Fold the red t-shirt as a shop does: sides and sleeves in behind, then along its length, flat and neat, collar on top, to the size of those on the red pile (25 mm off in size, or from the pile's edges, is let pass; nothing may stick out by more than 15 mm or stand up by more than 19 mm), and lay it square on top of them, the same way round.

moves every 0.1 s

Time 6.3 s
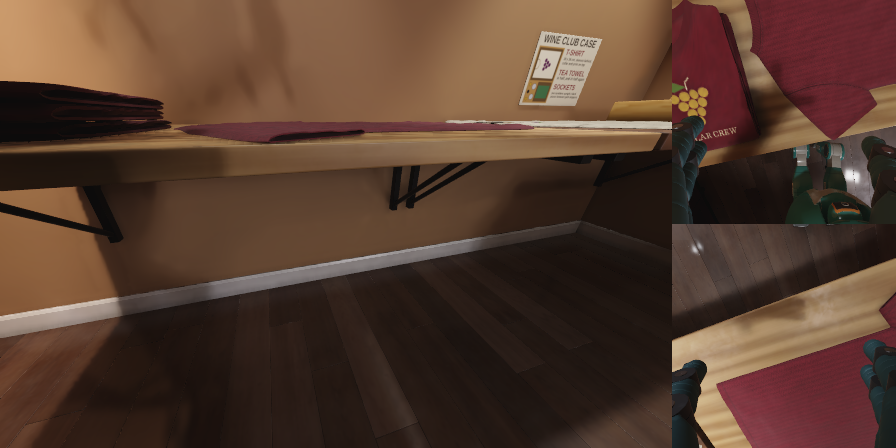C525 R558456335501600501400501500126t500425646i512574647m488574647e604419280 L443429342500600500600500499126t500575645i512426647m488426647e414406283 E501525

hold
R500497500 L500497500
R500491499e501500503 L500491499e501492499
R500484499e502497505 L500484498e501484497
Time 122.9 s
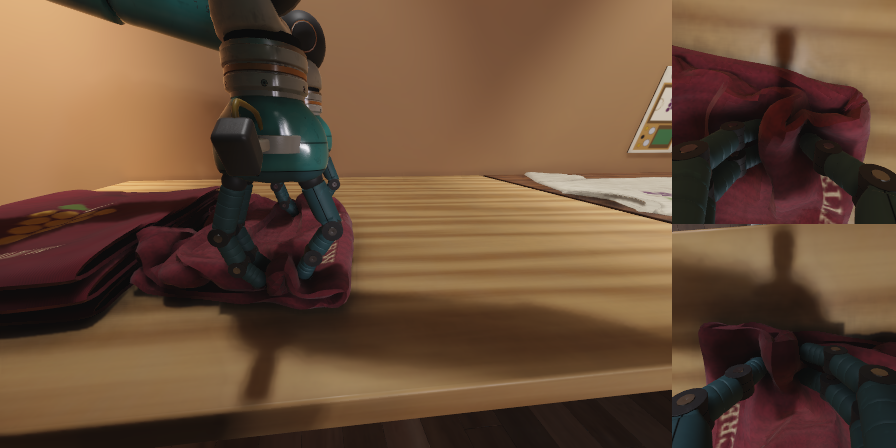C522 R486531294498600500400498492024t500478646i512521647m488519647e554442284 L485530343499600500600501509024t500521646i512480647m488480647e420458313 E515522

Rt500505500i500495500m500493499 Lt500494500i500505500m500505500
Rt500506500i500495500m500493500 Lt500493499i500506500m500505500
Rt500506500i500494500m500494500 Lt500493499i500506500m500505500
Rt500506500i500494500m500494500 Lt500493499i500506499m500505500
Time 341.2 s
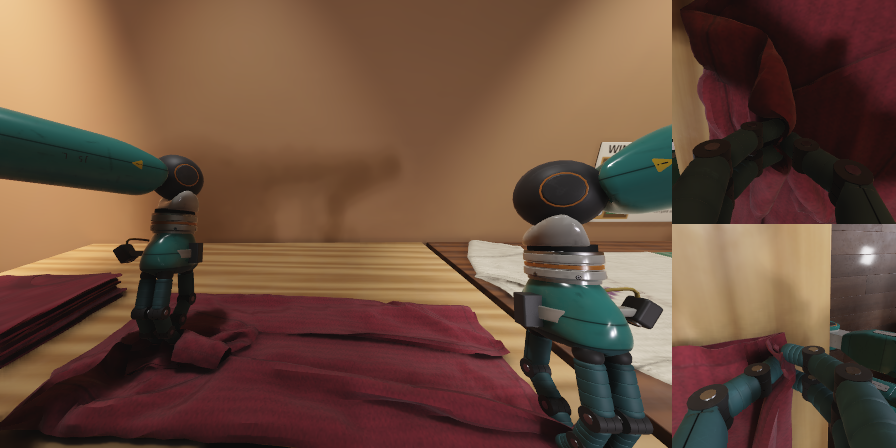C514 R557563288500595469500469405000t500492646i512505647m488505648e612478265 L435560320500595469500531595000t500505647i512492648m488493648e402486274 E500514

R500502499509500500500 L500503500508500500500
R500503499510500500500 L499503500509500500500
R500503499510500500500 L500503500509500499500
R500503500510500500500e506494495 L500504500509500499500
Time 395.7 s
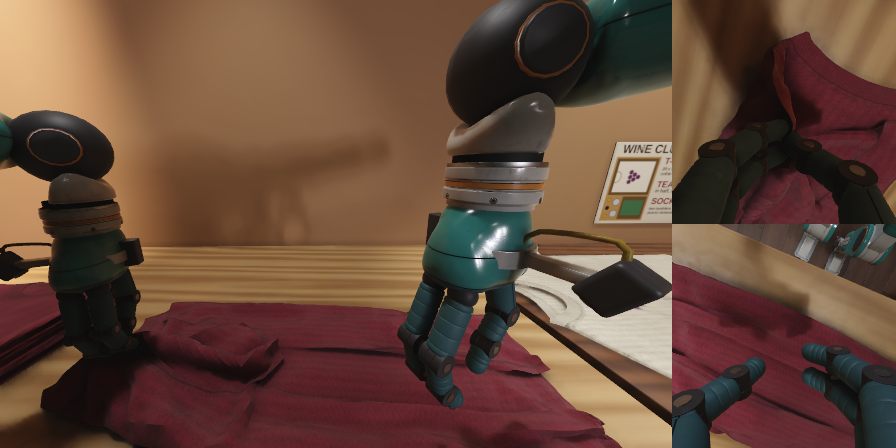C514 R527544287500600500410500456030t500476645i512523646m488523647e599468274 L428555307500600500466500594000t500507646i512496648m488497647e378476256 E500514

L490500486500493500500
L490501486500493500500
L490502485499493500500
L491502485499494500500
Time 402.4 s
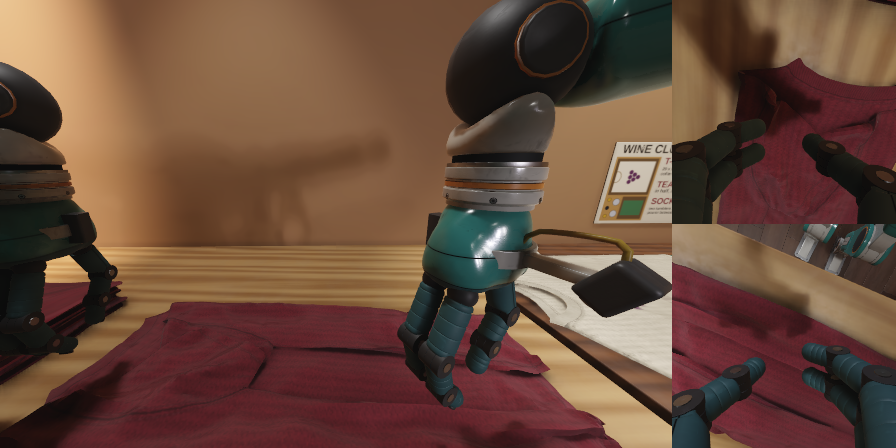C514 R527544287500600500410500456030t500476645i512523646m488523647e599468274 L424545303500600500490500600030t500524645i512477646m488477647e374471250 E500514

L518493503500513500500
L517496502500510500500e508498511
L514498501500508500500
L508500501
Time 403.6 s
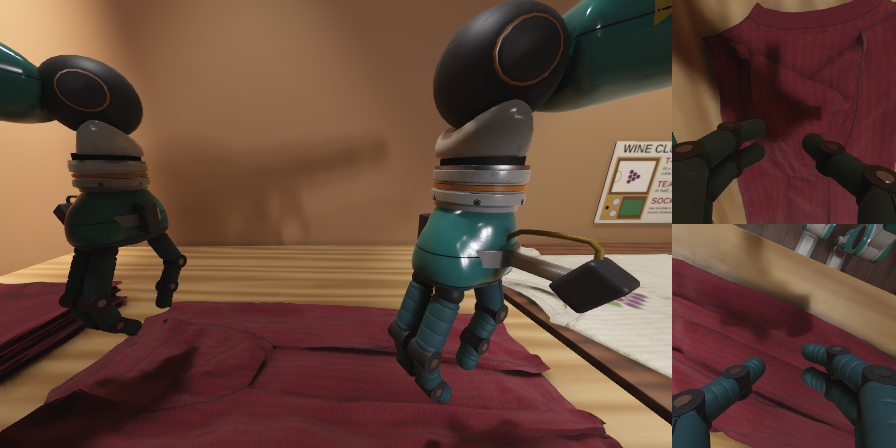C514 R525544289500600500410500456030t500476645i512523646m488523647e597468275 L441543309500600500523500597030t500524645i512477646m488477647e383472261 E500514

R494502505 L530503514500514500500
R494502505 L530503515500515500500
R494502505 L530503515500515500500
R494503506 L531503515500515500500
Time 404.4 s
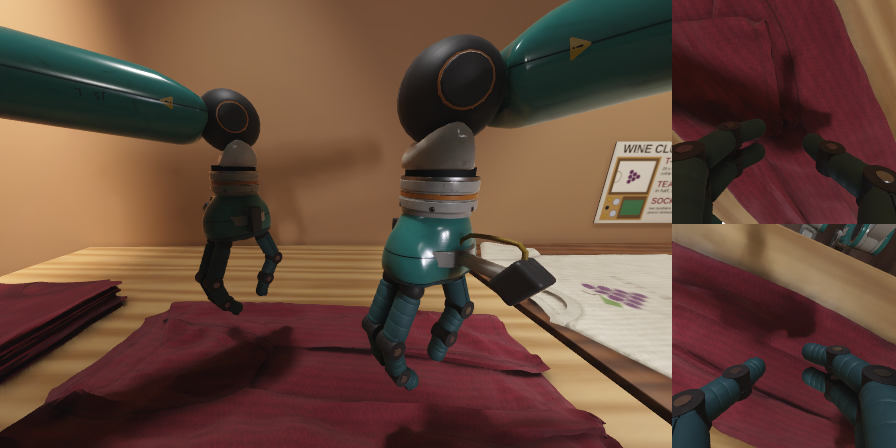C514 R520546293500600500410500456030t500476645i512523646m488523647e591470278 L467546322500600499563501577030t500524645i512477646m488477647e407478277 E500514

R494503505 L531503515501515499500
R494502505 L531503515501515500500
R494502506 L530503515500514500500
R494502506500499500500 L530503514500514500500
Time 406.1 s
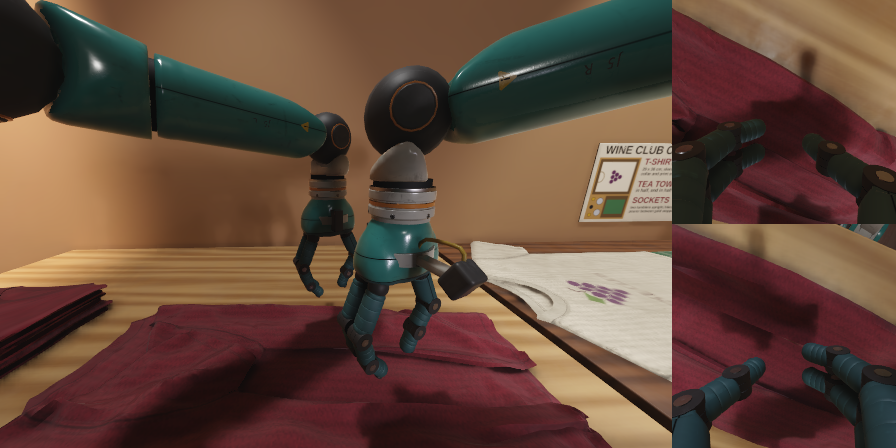C514 R514548298500600500411500455030t500476645i512523646m488523647e584473282 L496548336501600500592499540030t500524645i512477646m488477647e441482284 E500514

B507498452
B508498441
B509497433
B510497429
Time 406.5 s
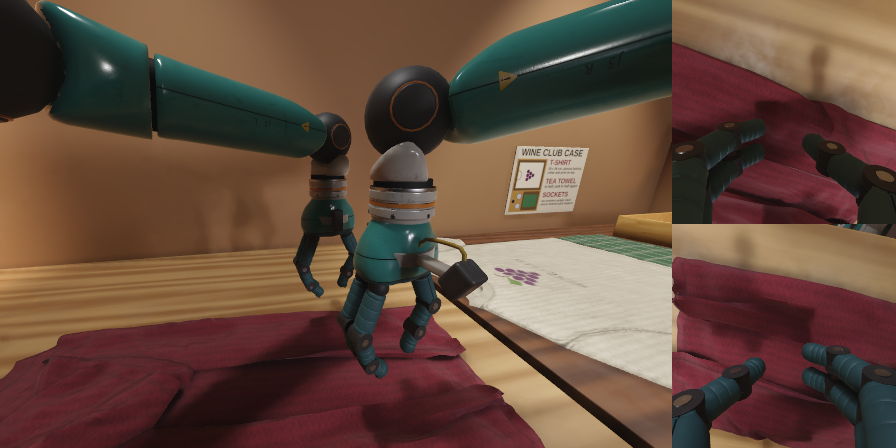C514 R514548298500600500411500455030t500476645i512523646m488523647e583473283 L496548336500600500592500540030t500524645i512477646m488477647e440482282 E500514

B510497428
B510497430
B509497435
B508497443
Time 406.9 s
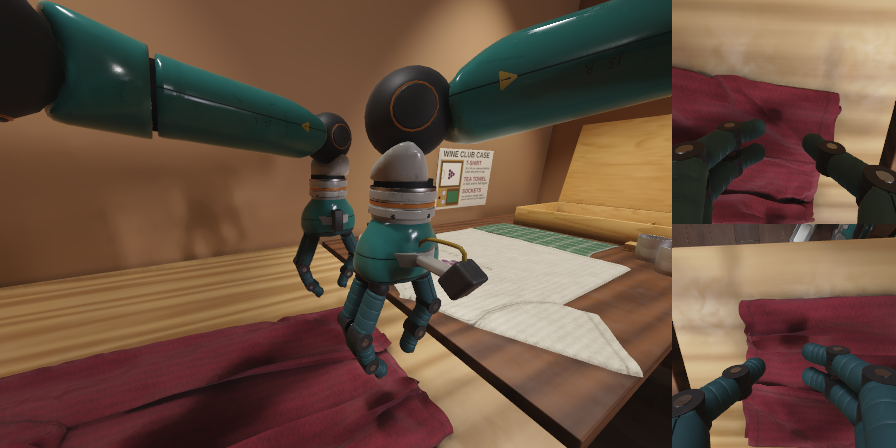C514 R514548298500600500411500455030t500476645i512523646m488523647e583473282 L496549336500600500592500540030t500524645i512477646m488477647e441482283 E500514

B506498453
B504499466
B503499480
hold
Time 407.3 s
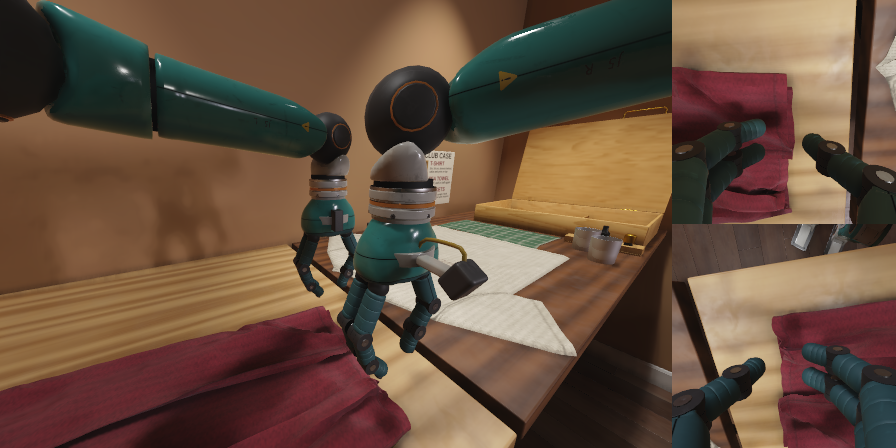C514 R514548298500600500411500455030t500476645i512523646m488523647e585473281 L496548336500600500592500540030t500524645i512477646m488477647e442482284 E500514

hold
hold
hold
hold
hold
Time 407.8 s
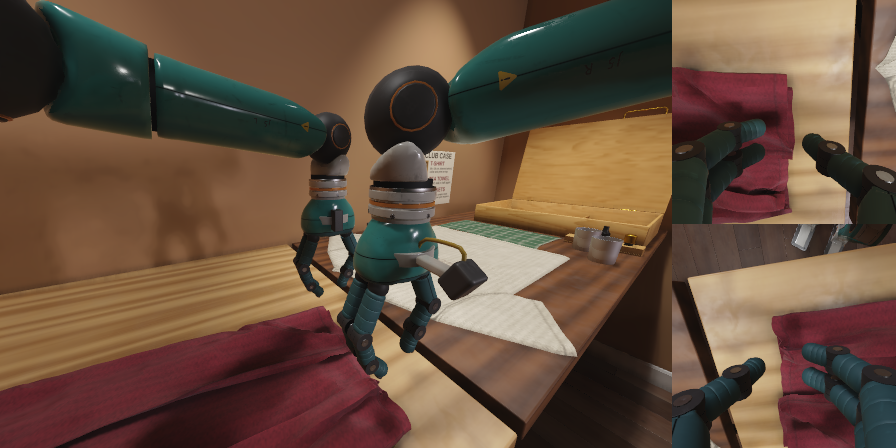C514 R514548298500600500411500455030t500476645i512523646m488523647e585473281 L496549336500600500592500540030t500524645i512477646m488477647e443482285 E500514

R500505500 L500505500
R500511500500500501500 L500511500500499501500
R500517501499499501500 L500516500499499502500
R501519501499499501500 L500519501499499502500
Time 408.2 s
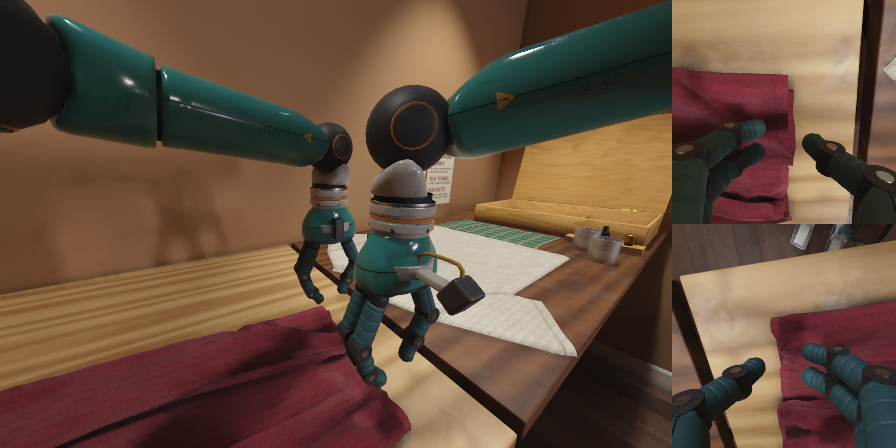C514 R514553298499600499411499455030t500476645i512523646m488523647e585475281 L496553336499600499591501540030t500524645i512477646m488477647e444484284 E500514

R501522501499499502500 L500522501499499502500
R500524501 L500523500499499502500
R500523501500500501500 L500523500499498502500
R500520501500499501500 L499520501499498502500
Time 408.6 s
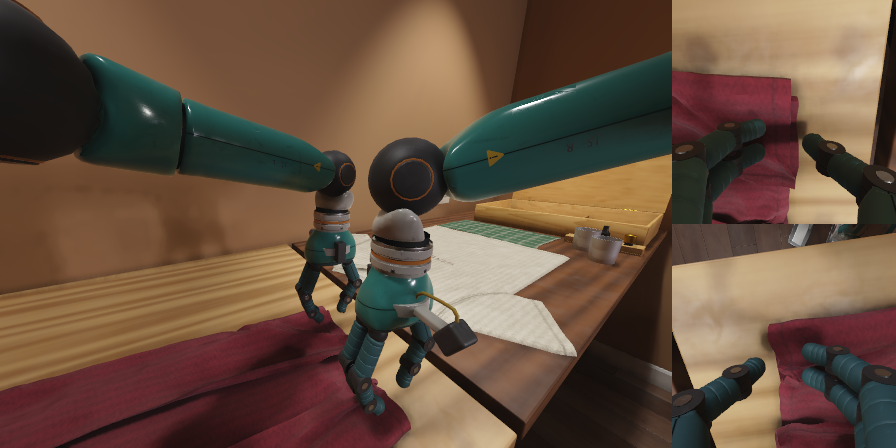C514 R514562299497600498411497454030t500476645i512523646m488523647e585482281 L495563337496600498590505542030t500524645i512477646m488477647e450489283 E500514

R501517501499499501500 L499516501500499502500
R501513501 L500513500500500502500
R500507501500500501500 L500508500
hold
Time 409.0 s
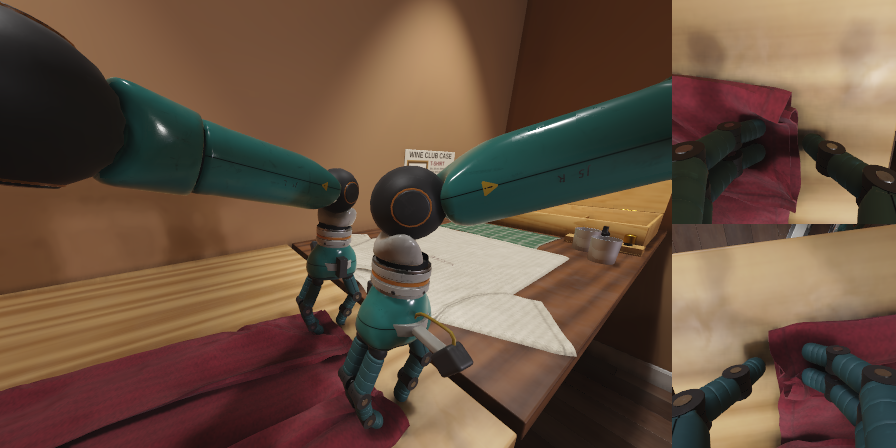C514 R514567299495600497412495453030t500476645i512523646m488522646e585485280 L495568337494600497590507543030t500524645i512477646m488477646e454492282 E500514

R501504500
Rm500502501 Li500500501
Rt500504500i500497500m500498501 Lt500496500i500503500m500503500
R500503500t500505500i500496500m500497501 L499501500t500495500i500504500m500504500
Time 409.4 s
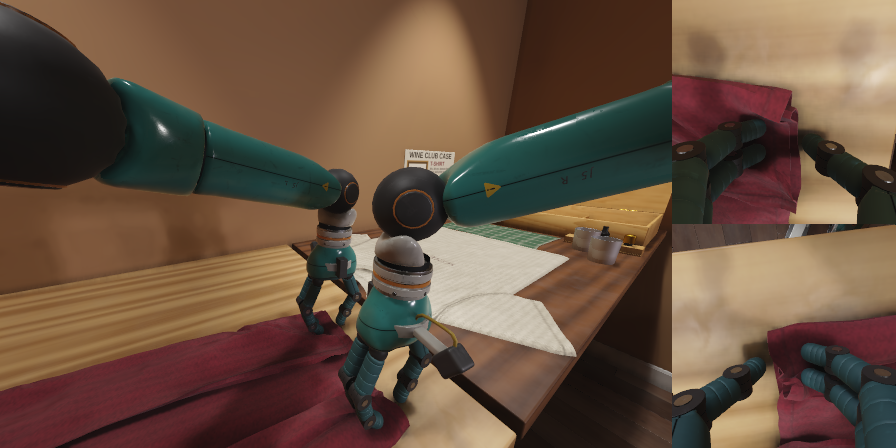C514 R513567299494600497412494453027t500477645i512522646m488521646e585485280 L495568337493600497590507543028t500523645i512478646m488478646e454492282 E500514

R499503500 L498501500i500505500
R499503500t500505500i500496501m500497501 L498501500t500495500m500504500
R499503500t500505500i500496501m500497501 L498501500t500495500i500504500m500504500
R499503499t500505500m500497501 L498501500t500495500i500504500m500504500
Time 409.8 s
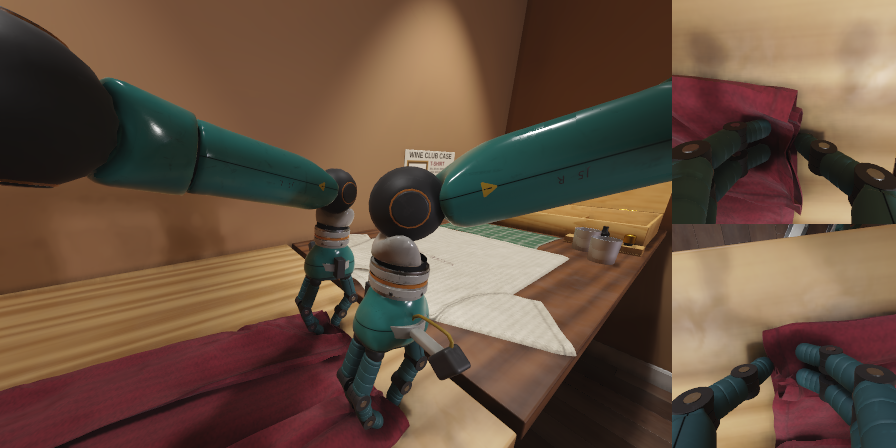C514 R512567299494600497412494453017t500483645i512517647m488517646e584485281 L494568337493600497590507543018t500517645i512482646m488482646e452492282 E500514

R499503499t500505500i500495500m500497501 L498501499t500495500i500504500m500504500
R499504500t500505500i500495500m500497501 L498501499t500495500i500504500m500504500
R499504500t500505500i500495500m500497501 L497502500t500495500i500504500m500504500
R499504499t500505500i500495500m500497501 L497502500t500495500i500504500m500504500
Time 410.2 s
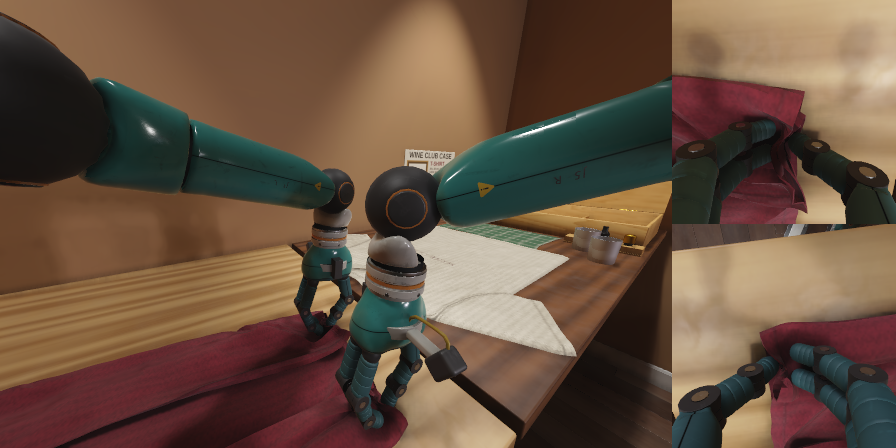C514 R512567298495600498412494453008t500487646i512513647m488513646e584485281 L493568336493600497590507543009t500512646i512486646m488486646e450492283 E500514

R498504499t500506500i500495500m500497501 L498501499t500495500i500504501m500504501
R498504499t500506500i500495500m500497501 L498502499t500495500i500504501m500504501
R499504499t500506499i500495500m500497501 L497502500t500495500i500504501m500504501
Rt500502499i500495500m500497501 L498502500t500494500i500505500m500505500
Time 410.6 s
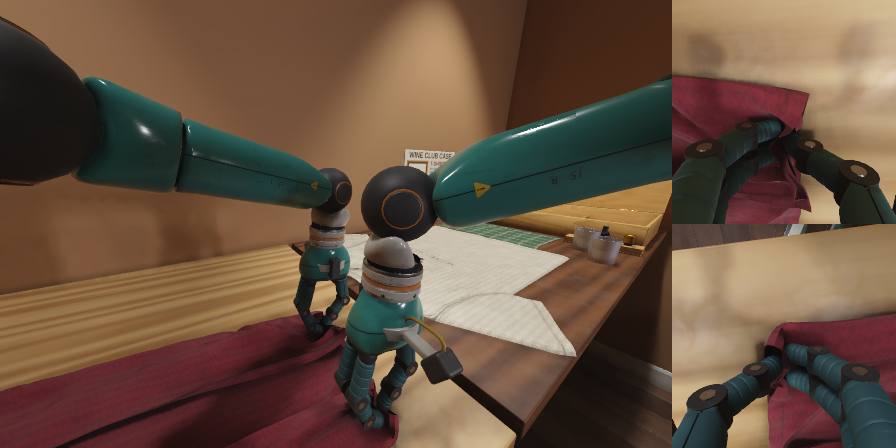C514 R511567298495600498412494453001t500491647i512508647m488509646e583486281 L492568336493600497590507543000t500507646i512490647m488490647e449492283 E500514

Ri500495500m500497501 Lt500494500i500506500m500506500
Ri500495500m500496501 Li500506499m500506499
Ri500494500m500501501 Lt500497498i500502499m500507499
Rt500504498i500499499m500501500 Lt500490495i500507497m500507497
Rt500514494i500492496m500493497 Lt500480489i500515493m500514493
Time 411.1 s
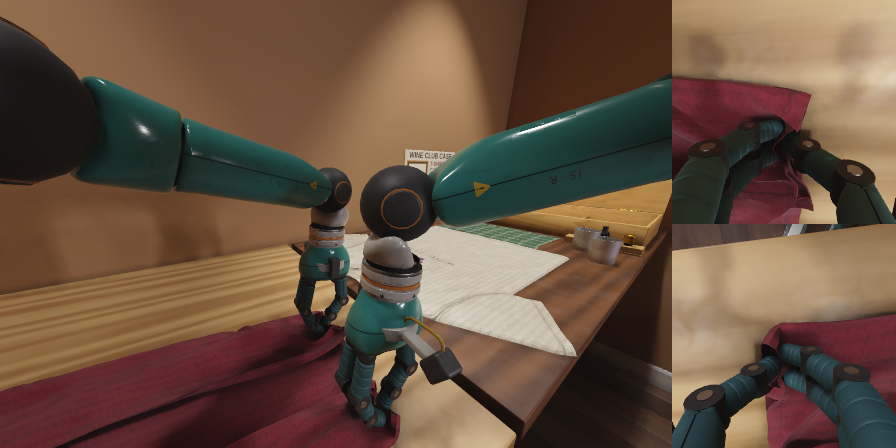C514 R510567298495600498412494453000t500489646i512504647m488507646e583486281 L492567336493600497590507543000t500506647i512491647m488492647e449492283 E500514

Rt500524487i500485491m500485493 Lt500471483i500522490m500521489
R501504500t500529483i500479489m500480491 Lt500470481i500523488m500523488
R500502500i500480489m500481491 L500501500
R500498499m500482491 L499497499
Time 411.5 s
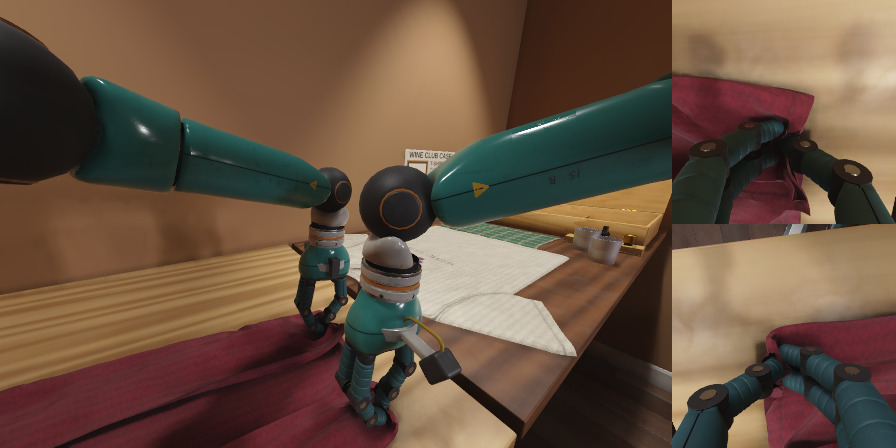C514 R510567298495600498412494453000t500493645i512503646m488505645e582485281 L492567335493600497590507543000t500503646i512492647m488493647e448492283 E500514

R499494499t500525484 L497493499
R498490499 L496489499
R496486498 L496486499
R496484498 L497484498
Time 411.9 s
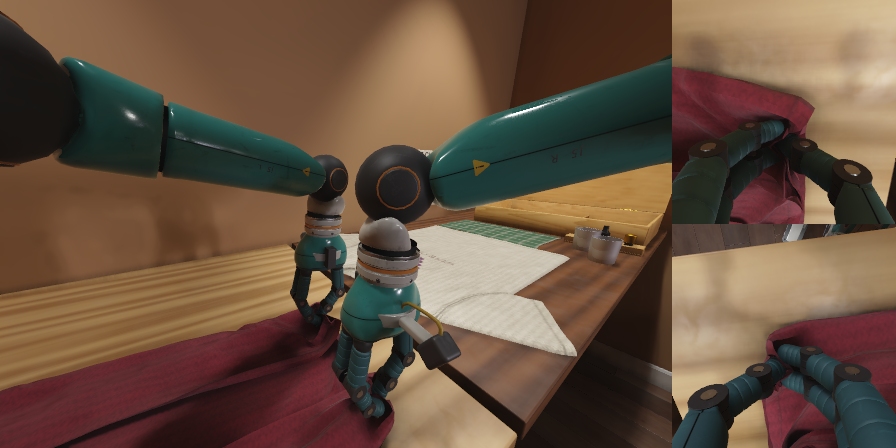C514 R509562297495600498412495453000t500494645i512503646m488504645e582483281 L491562335494600497590507543000t500503646i512492647m488493647e445489284 E500514

R496485498 L496485498
R497487498 L496487499
R497489498 L497489499
R497490499 L498491499
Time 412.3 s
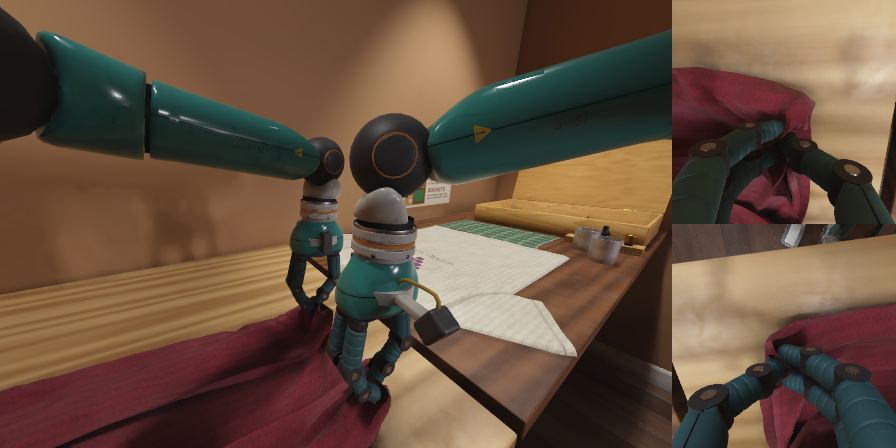C514 R508556296495600498412495453000t500494645i512503646m488504645e582480282 L489556334494600497590507543000t500503646i512492647m488493647e441485284 E500514

R498494499 L498494499
R499498499
hold
hold
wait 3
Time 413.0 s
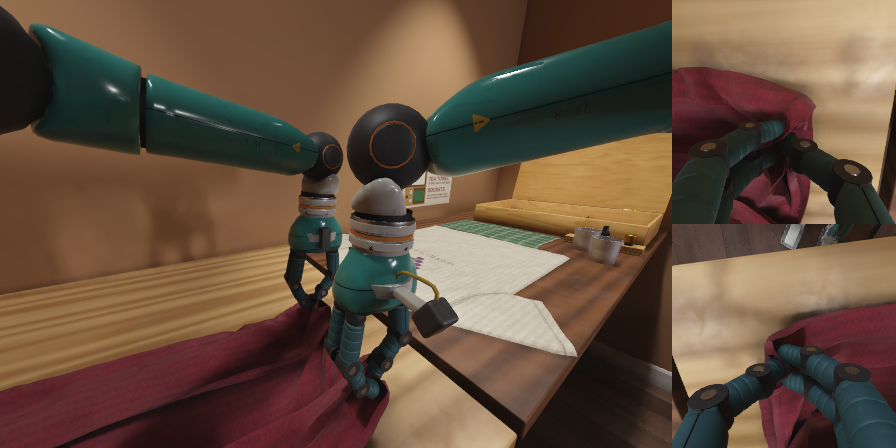C514 R508555296495600498412495453000t500494645i512503646m488504645e582479282 L489555334494600497590507543000t500503646i512492647m488493647e440484284 E500514

L500502500
hold
hold
hold
R502504499 L501503501
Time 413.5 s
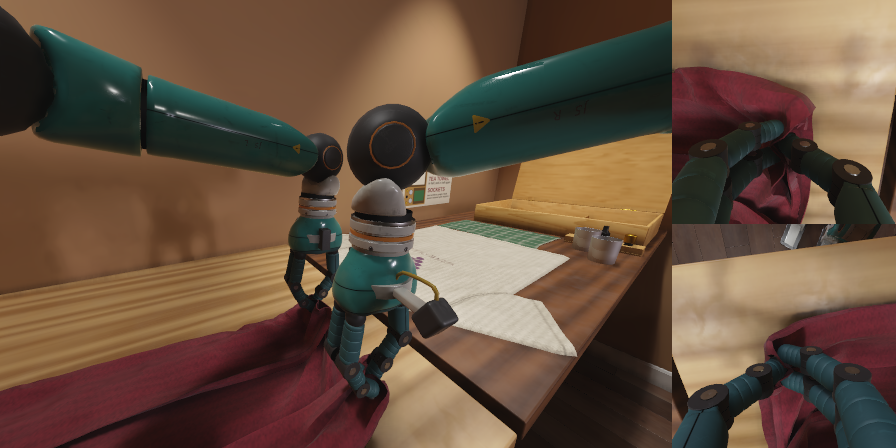C514 R508555296495600498412495453000t500494645i512503646m488504645e582479282 L489555334494600497590507543000t500503646i512492647m488493647e440485284 E500514

R503507499 L502506502500500499500
R505509500 L502509503
R506511500501500499500e502501499 L503511504501500499500
R506513500 L504513503501500498500
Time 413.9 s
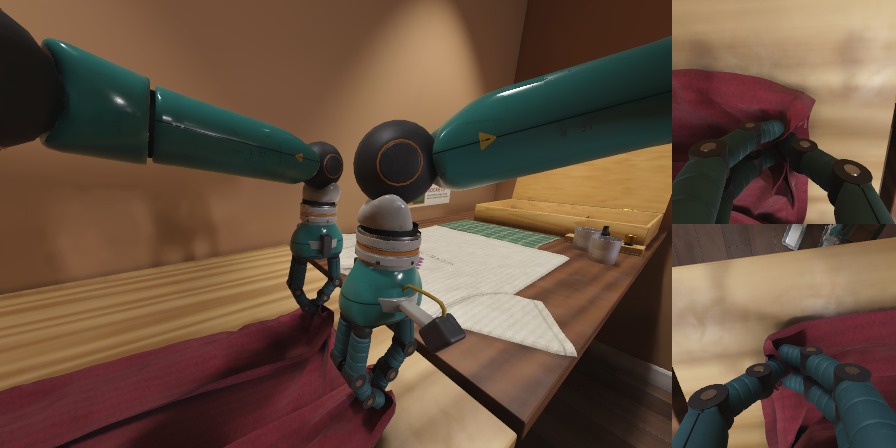C514 R510559296496600498412496453000t500494645i512503646m488504645e583480281 L490559335495600497590506543000t500503646i512492647m488493647e442487284 E500514

R505513501501500499500 L504514503501500497500
R504513502500500498500 L503514503501500498500
R503512502501500498500 L503512502502500498500
R503510501501500498500 L503509501502500498500
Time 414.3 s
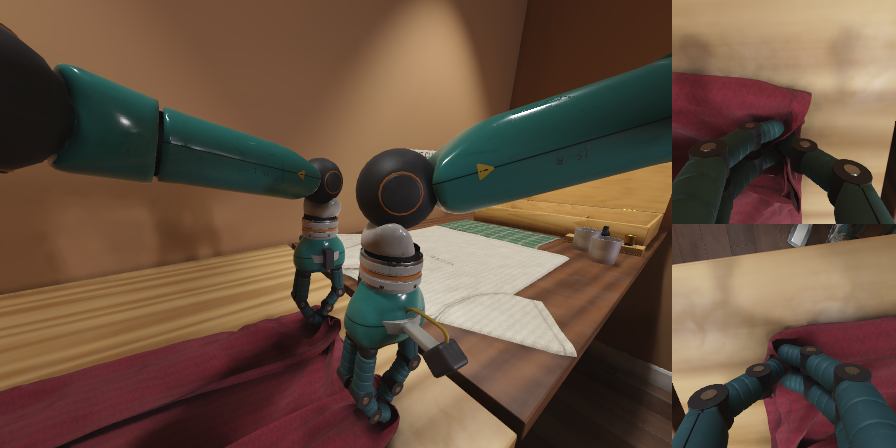C514 R511564296498600499412498453000t500494644i512503646m488504645e582483281 L491565337498600499590502543000t500503646i512492647m488493647e443490283 E500514

R502507501501500498500 L501508501501500498500
R501504501t500524485 L501505501
hold
hold
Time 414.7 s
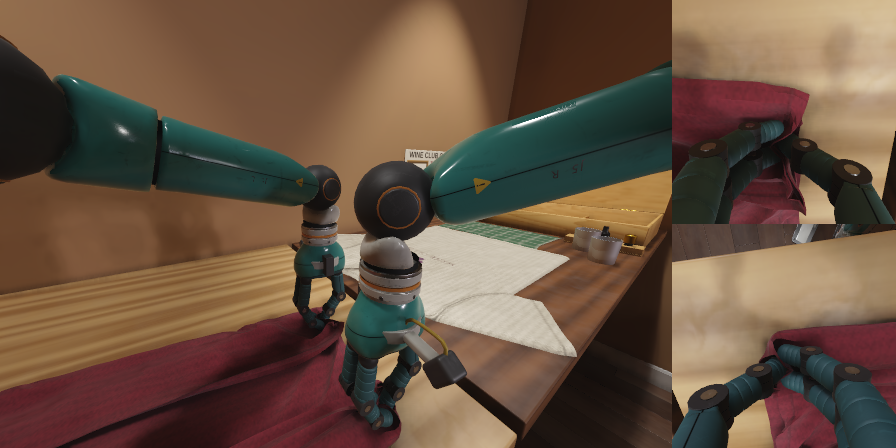C514 R512566297500600500412500453000t500494645i512503646m488504645e581484281 L492567337500600500590500543000t500503646i512492647m488493647e443491283 E500514

hold
R502501501m500483491 L501501500t500473482i500522489m500521489
R503501501t500516490i500489493m500490495 L502501501t500482488i500515493m500514493
R503501501t500497498i500506499m500506500 L503500501t500503497i500498498m500497498
R503500501t500482501i500520501m500519502 L503500501t500520500i500485500m500484500
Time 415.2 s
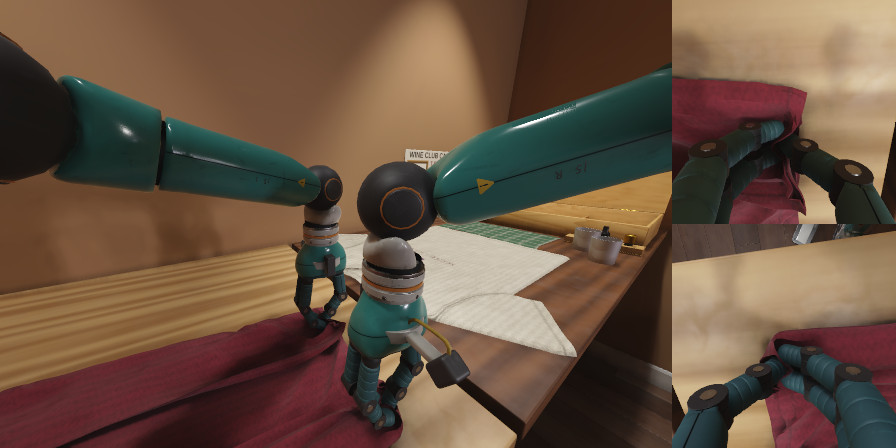C514 R513566297500600500412500453000t500494644i512504645m488505645e582484281 L492567337500600500590500543000t500504645i512492646m488493646e444491283 E500514

R503500502t500479501i500523501m500521502 L503500501t500523500i500482500m500481500
R502500502t500481502i500520501m500520502 L503500502t500522501i500482501m500482501
R502500501t500491500i500509500m500515500 Lt500510500i500492500m500491500
R502500501t500498500m500510500 L502501501t500502500i500498500m500497500
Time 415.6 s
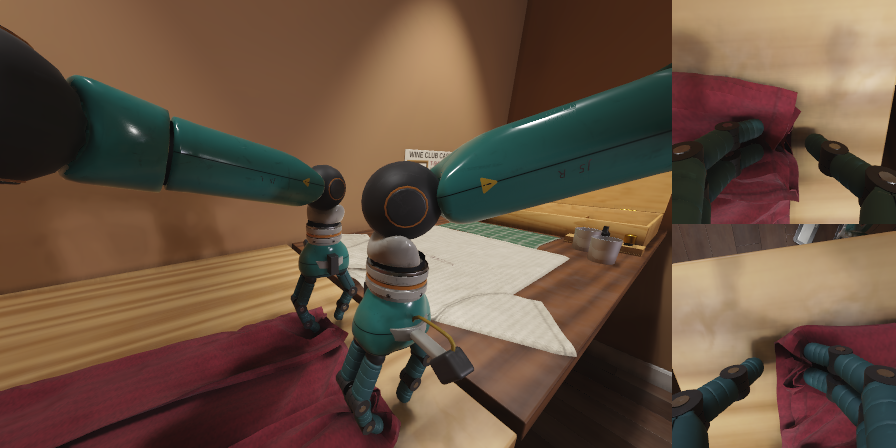C514 R514566298500600500412500453035t500473645i512526646m488526646e583483281 L494567338500600500590500543036t500527645i512474646m488474646e446492283 E500514

R502501501i500499500m500507500 L502500501m500501500
R502501501m500503500 L503500501
R502500501 L503500501
R502500501m500499500 L503501501
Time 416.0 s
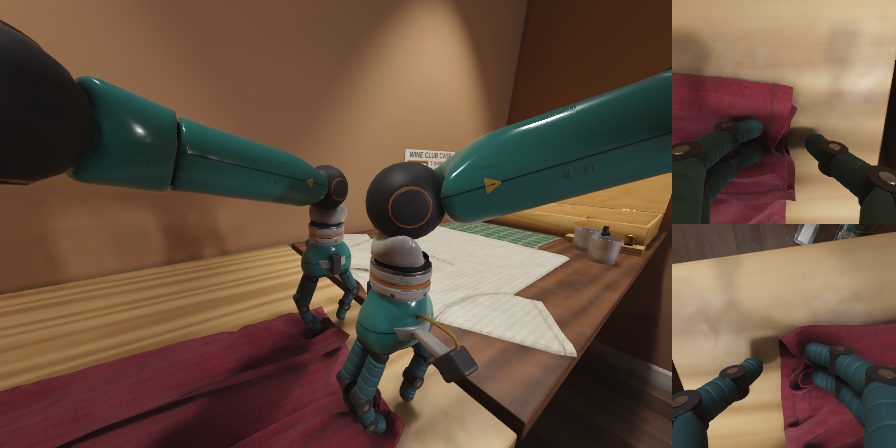C514 R515566298500600500412500453038t500474645i512525646m488531646e584483281 L495567338500600500590500543035t500526645i512475646m488475646e448492283 E500514

R503500502m500497501 L502500501
Rm500496501 L502500501
R502500501m500495501
hold
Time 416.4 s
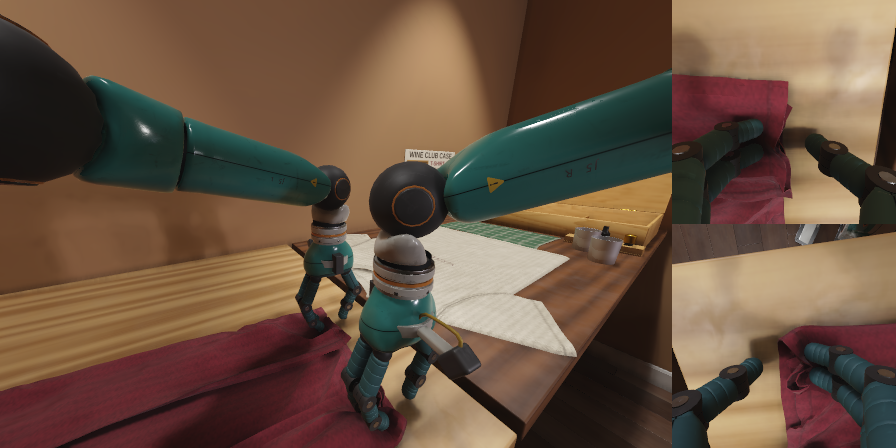C514 R516566299500600500412500453036t500474645i512525646m488529647e584483281 L496567339500600500590500543034t500526645i512475646m488475646e449492283 E500514

R500501500m500496500
Rm500496500
hold
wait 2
Rm500498499
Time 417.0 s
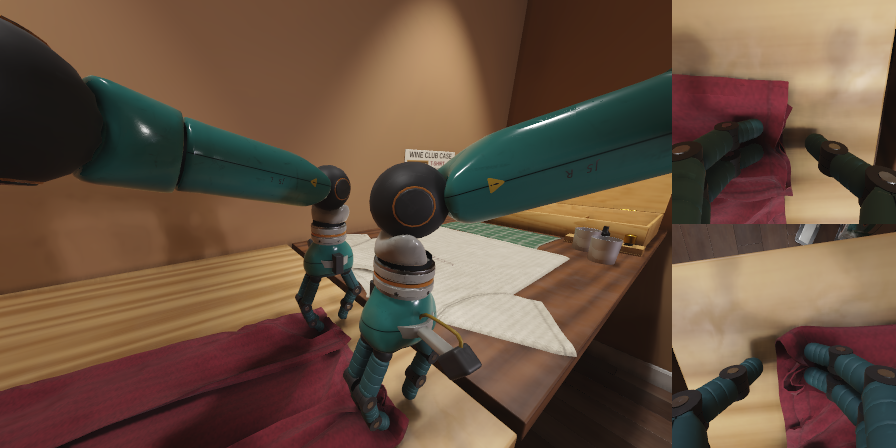C514 R516566299500600500412500453034t500474645i512525646m488525647e584483281 L496567339500600500590500543034t500526645i512475646m488475646e449492283 E500514

L500500501
L500499501
hold
Rm500501500
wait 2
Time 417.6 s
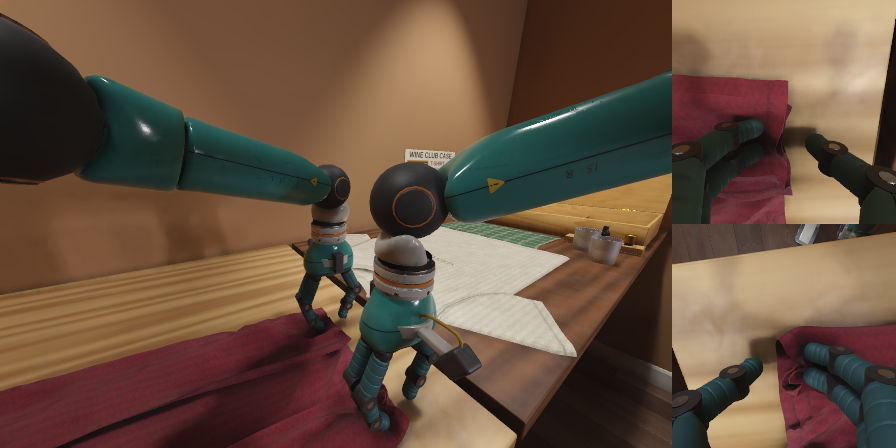C514 R516567299500600500412500453034t500474645i512525646m488524646e584483281 L496567339500600500590500543034t500526645i512475646m488475646e449492283 E500514

R502500501 L502500501
R504500502 L503500501
R506500503 L504500501
R507501503 L505501502
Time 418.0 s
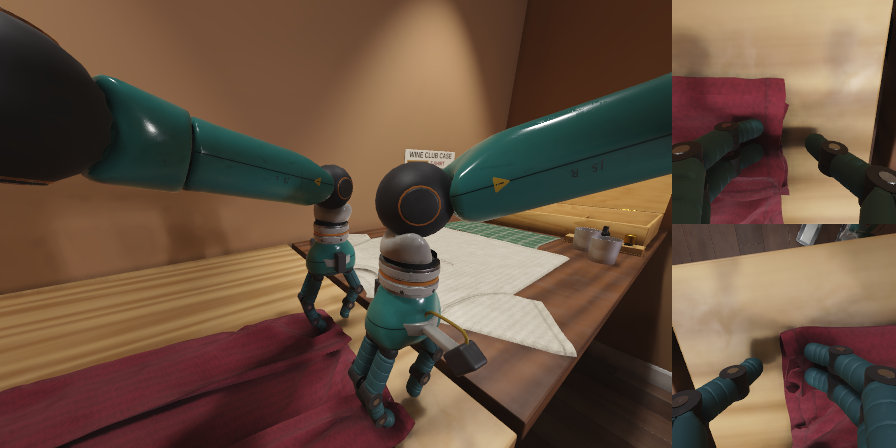C514 R518566300500600500412500453034t500474645i512525646m488525646e585483280 L497567339500600500590500543034t500526645i512475646m488475646e451492282 E500514

R508501504 L506501503
R508501504 L506500503
R508500504 L506500503
R507501504 L505500503
